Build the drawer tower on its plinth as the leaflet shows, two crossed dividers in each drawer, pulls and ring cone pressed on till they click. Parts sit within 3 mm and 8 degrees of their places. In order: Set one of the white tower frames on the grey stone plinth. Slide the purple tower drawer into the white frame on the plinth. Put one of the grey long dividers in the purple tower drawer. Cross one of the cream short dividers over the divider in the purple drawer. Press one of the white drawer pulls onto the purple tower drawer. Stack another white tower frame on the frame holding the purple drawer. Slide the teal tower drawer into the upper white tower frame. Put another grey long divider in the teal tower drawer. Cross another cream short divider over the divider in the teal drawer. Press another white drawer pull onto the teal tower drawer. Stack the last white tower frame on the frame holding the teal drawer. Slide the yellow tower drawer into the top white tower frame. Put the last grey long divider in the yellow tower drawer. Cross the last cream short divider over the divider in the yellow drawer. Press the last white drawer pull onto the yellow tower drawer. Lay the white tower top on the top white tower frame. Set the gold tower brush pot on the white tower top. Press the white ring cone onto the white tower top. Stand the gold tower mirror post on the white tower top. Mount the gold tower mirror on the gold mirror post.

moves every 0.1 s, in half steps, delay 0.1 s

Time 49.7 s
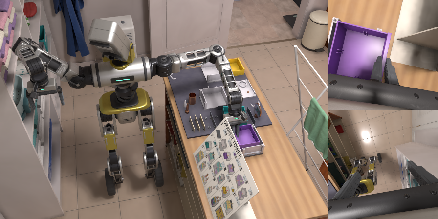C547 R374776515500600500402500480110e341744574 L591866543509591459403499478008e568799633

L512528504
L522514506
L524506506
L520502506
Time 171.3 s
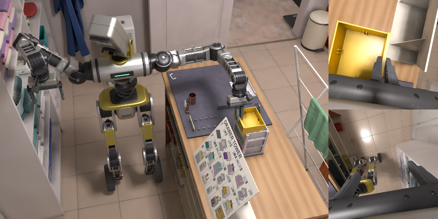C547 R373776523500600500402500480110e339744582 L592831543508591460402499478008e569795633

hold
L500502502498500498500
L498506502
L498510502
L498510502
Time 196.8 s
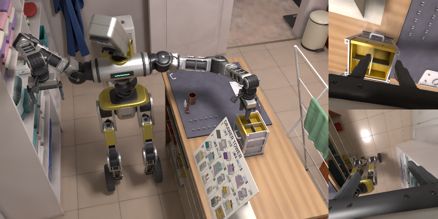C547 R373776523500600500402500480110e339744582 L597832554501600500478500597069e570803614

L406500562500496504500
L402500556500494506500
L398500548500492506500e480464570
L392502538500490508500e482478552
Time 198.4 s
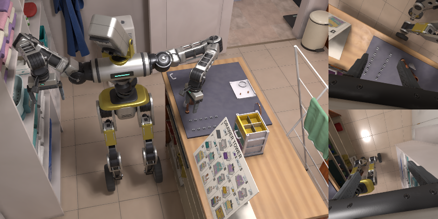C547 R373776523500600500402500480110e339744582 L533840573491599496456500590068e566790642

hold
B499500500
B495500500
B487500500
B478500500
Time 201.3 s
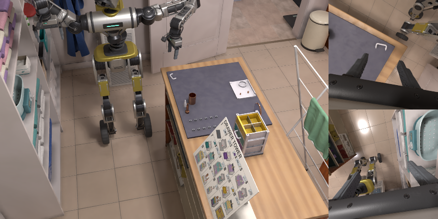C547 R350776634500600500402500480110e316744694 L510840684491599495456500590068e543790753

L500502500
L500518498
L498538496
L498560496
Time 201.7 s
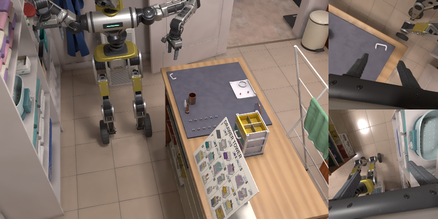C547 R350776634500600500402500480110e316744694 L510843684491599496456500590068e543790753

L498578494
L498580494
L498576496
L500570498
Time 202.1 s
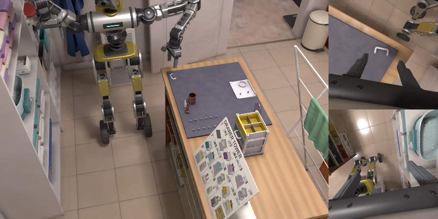C547 R350776634500600500402500480110e316744694 L510859683491599496456500590068e544791750

L500566500
L500552500
L500536500
L500518500
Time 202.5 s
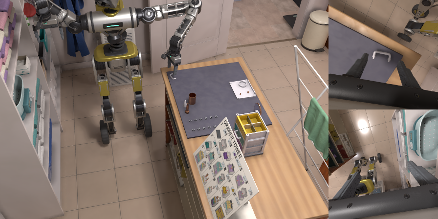C547 R350776634500600500402500480110e316744694 L510872683491599496456500590068e545794747

L500506500
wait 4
L500498498
hold
hold
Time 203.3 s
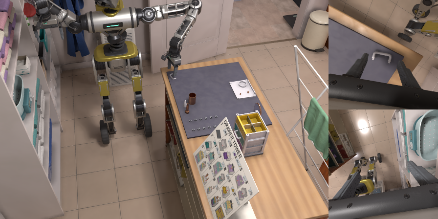C547 R350776634500600500402500480110e316744694 L510873683491599496456500590068e546794746

hold
L500514500
L500528500
L502540500
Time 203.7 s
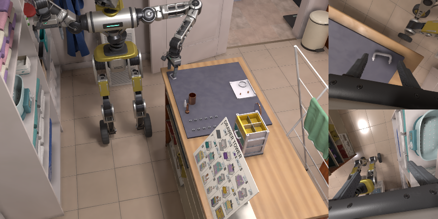C547 R350776634500600500402500480110e316744694 L510875682491599495456500590068e546795745

L500542500500498500500
L500534500
L500524500
L500512500
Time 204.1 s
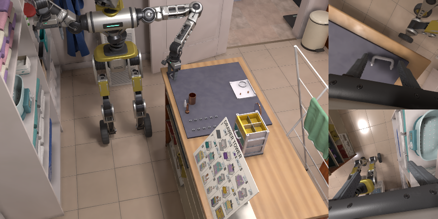C547 R350776634500600500402500480110e316744694 L510882682491599495455500589068e546798743

hold
hold
L500500500500500500460
L500500500500500500460
L500500500500500500460
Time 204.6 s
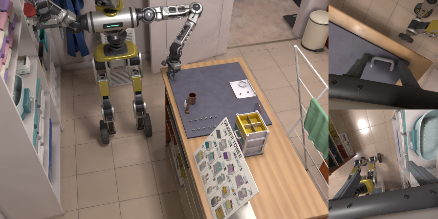C547 R350776634500600500402500480110e316744694 L510883682491599495455500589067e547799742

L500500500500500500490
L500500500500500500490
L500500500500500500490
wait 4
L500482500
L500462500
L500440500
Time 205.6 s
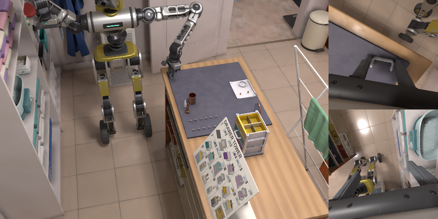C547 R350776634500600500402500480110e316744694 L510882682491599495455500589053e546798743

L500422500
L500410500
L500406500
L500410500
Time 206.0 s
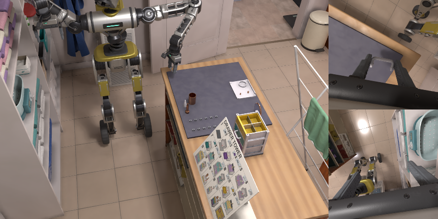C547 R350776634500600500402500480110e316744694 L510867682491599495455500589053e545792748

L500418500e496498516
L500440500
L500460500
L500480500
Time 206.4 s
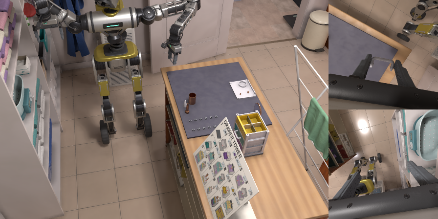C547 R350776634500600500402500480110e316744694 L510850682491599495455500589053e544791751

hold
hold
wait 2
B501500500
B505500500
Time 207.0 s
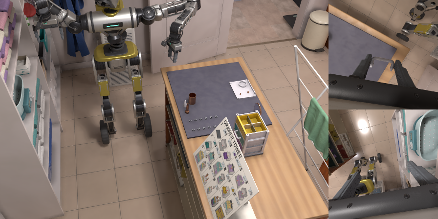C547 R350776634500600500402500480110e316744694 L510847682491599495455500589053e544791751

B512500500
B522500500
B531500500
B539500500
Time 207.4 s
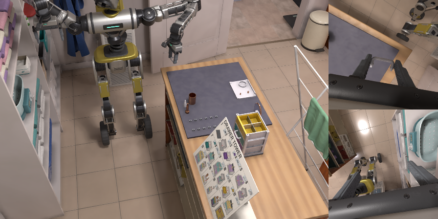C547 R351776630500600500402500480110e317744689 L511847678491599495455500589053e545791747

B547500500
B553500500
B559500500
B563500500
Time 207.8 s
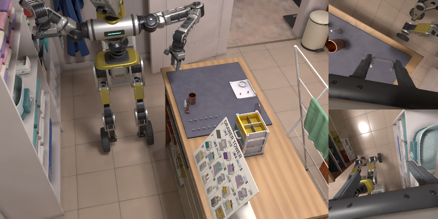C547 R355776611500600500402500480110e321744670 L515847659491599495455500589053e549791728

B567500500
B570500500
B571500500
B571500500
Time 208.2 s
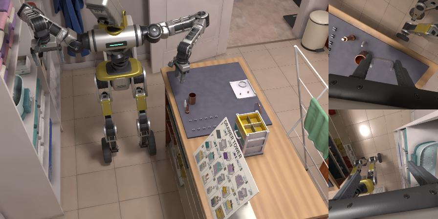C547 R361776583500600500402500480110e327744643 L520847632491599495455500589053e554791700

B570500500
B568500500
B564500500
B560500500
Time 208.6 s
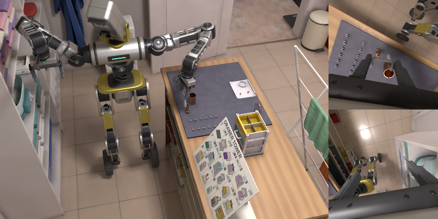C547 R367776554500600500402500480110e333744613 L527847602491599495455500589053e560791671

B554500500
B548500500
B540500500
B533500500
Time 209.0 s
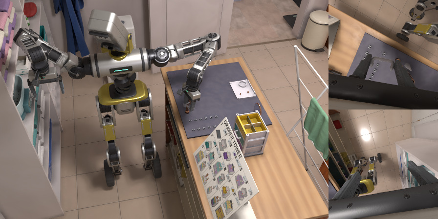C547 R371776531500600500402500480110e337744590 L531847579491599496455500589053e565791648

B524500500
B515500500
hold
hold
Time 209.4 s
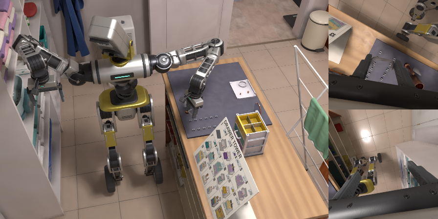C547 R374776520500600500402500480110e340744579 L534847568491599496455500589053e567791637

hold
hold
hold
hold
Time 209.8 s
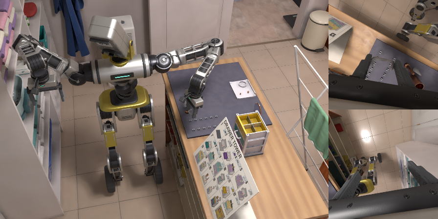C547 R374776520500600500402500480110e340744580 L533847568491599495455500589053e567791637

hold
L498480506
L500462514
L516458520
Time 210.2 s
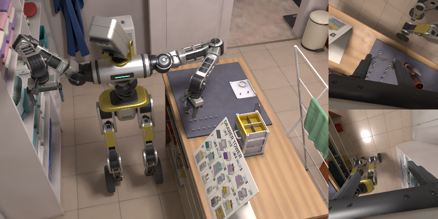C547 R374776520500600500402500480110e340744579 L533846568491599495455500589053e567790637

L536466522
L566480524
L590492526500502500500
L602500524
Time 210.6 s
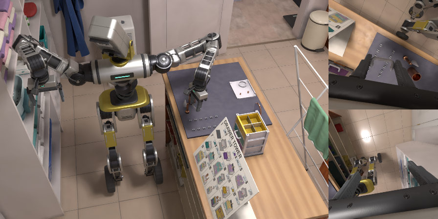C547 R374776520500600500402500480110e340744579 L541838573491599495455500589053e563786646

L606500520500504500500
L606500504500506500500
L604500486500508500500
L592502456500510502500
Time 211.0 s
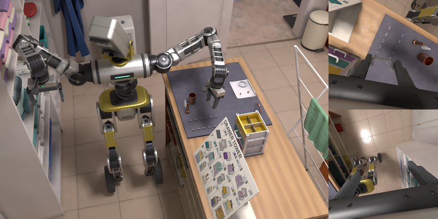C547 R374776520500600500402500480110e340744579 L563838576489599495458500591053e560783651

L580502432498514502500
L562502412498516502500
L550500404498516502500
L540500400500514504500
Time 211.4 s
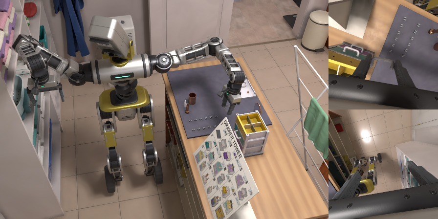C547 R374776520500600500402500480110e340744579 L580838564487599495466500594053e568792635

L536504406500514504500
L524520428498510502500e504536412
L514534452498506500500
L506540476
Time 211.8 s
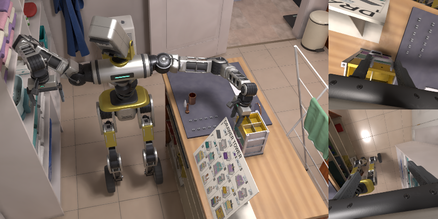C547 R374776520500600500402500480110e340744579 L588840546482598497476499597053e571804612

L502538490500502500500
L500524498
hold
hold
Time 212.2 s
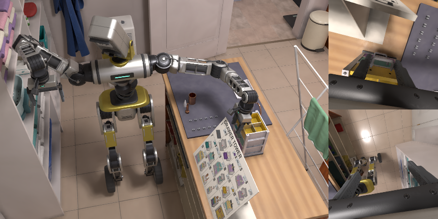C547 R374776520500600500402500480110e340744579 L589847543483598497477499597053e571806610

hold
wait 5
L504500502500500498500
L510500504
L514502504
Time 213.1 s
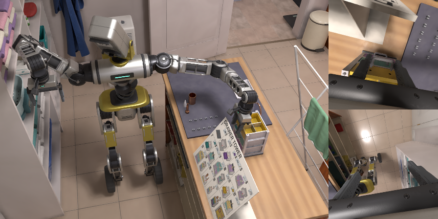C547 R374776520500600500402500480110e340744579 L589847543483599497477499597053e571806610

L512500502
L510500502
L510500502
L508500502
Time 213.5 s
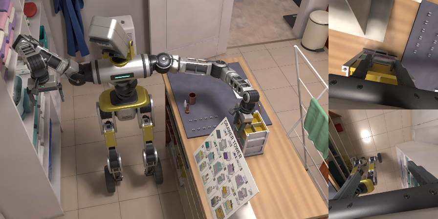C547 R374776520500600500402500480110e340744579 L591847543483599497477499597053e571806610

hold
hold
hold
L504502502
L508502502
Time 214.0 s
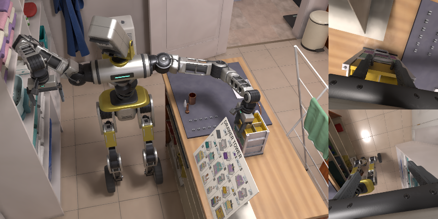C547 R374776520500600500402500480110e340744579 L592847544483599497477500597053e571806609

L510504502
L512504502500500498500
hold
hold
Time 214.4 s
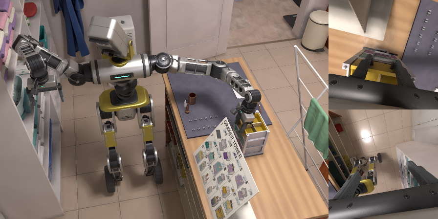C547 R373776520500600500402500480110e340744579 L593847544483598497478499598053e571806609

L506504502
L502504502
L498502500
L496502500
hold
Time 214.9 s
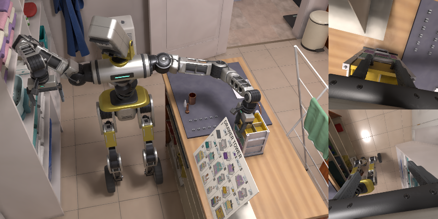C547 R374776520500600500402500480110e340744579 L593847544484599497478500598053e571806609

hold
hold
L498502500500498502513
hold
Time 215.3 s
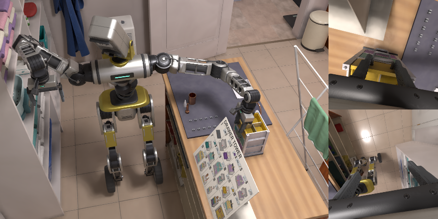C547 R374776520500600500402500480110e340744579 L593847544484599497478500598053e571806609

hold
hold
hold
hold
L500478502
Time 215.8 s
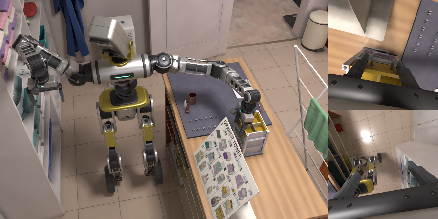C547 R374776520500600500402500480110e340744579 L592847544483599497477499597066e571806609

L500454502
L500432500
L500422502
L502428514500498498500
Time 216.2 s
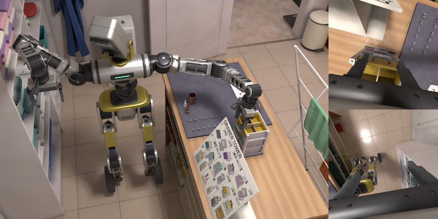C547 R374776520500600500402500480110e340744579 L592837544483599497477500597066e571805608

Re500500500 L506446532500496498500e502474520
L514480560502494498500e504474558
L520510584502490498500
L524528598502488496500
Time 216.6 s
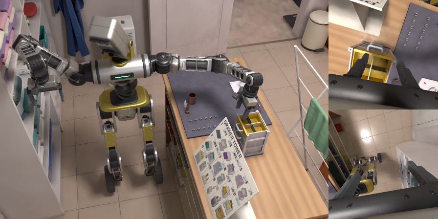C547 R374776520500600500402500480110e340744579 L594828553485599497474499597066e571800612

L524532602500488496500
L524532604500488496500
L524532604502488496500e472470590
L526532604502488496500
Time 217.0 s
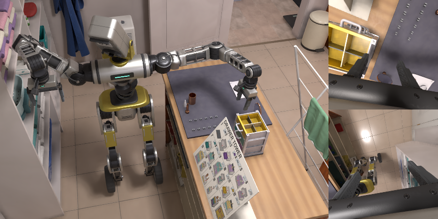C547 R374776520500600500402500480110e340744579 L600835575489599496465500594066e568794634

L526532604502486498500
L524532606502486498500
L524534604502488496500
L524532604502488494500
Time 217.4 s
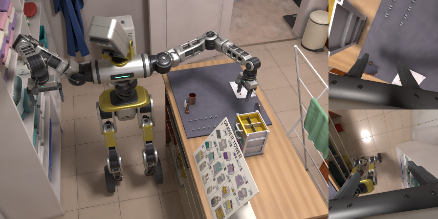C547 R374776520500600500402500480110e340744579 L605842597491600496456500590066e561789650

L526532604502488496500
L526532606502488496500
L524534604502488496500
L524532604502486496500
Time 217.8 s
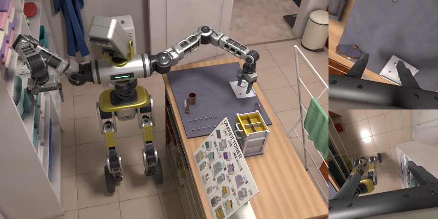C547 R374776520500600500402500480110e340744579 L611849619495600497448500586066e555786660

L524532604504486496500
L526532606504488496500
L526532604504488496500
L524532604504488496500
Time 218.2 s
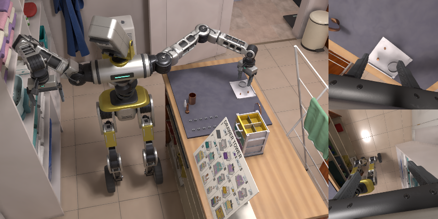C547 R374776520500600500402500480110e340744579 L616856642497600498440500580066e551788665

L522534598502488496500
L518542578502490496500
L514550552502494498500
L508548524
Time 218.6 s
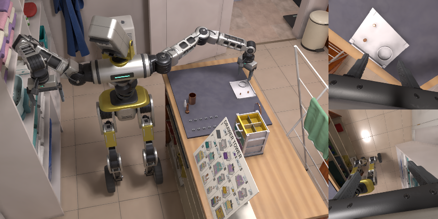C547 R374776520500600500402500480110e340744579 L621864660500600499434501575066e550792666

L502540506
L500522500
hold
L500500500
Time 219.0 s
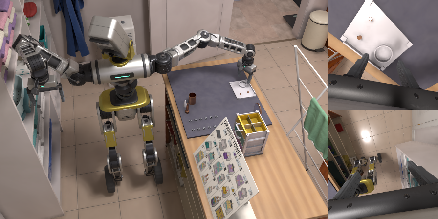C547 R374776520500600500402500480110e340744579 L621871662500600500434500575066e552797665

hold
L500502500
L500514500
L500526500
L500536500
L500540500
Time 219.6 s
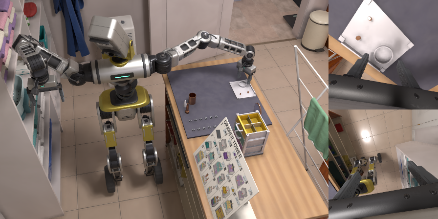C547 R374776520500600500402500480110e340744579 L621874662500600500434500575066e552798664

L500534500
L500524500
L500512500
hold
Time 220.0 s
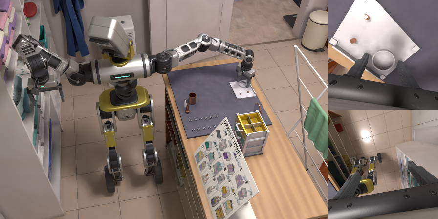C547 R374776520500600500402500480110e340744579 L621881662500600500434500575066e553802663

hold
L500500500502500500460
L500500500502500500460
L500500500500500500460
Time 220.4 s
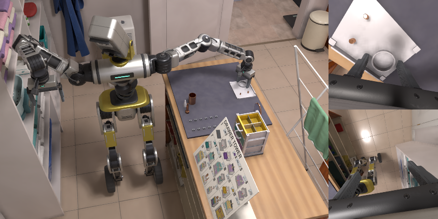C547 R374776520500600500402500480110e340744579 L621882662500600500434500575052e553802663

L500500500500500500490
L500500500500500500490
L500500500500500500490
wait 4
L500480500
L500454500
